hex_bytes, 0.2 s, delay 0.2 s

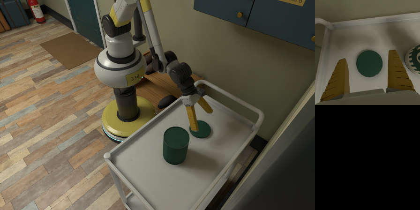R 212 727 576, 45 82 -35, -61 0 -79, 111. Camera 1510, 0 73 69, 100 1 0

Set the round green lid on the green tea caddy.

7FE7FF80C800800800001
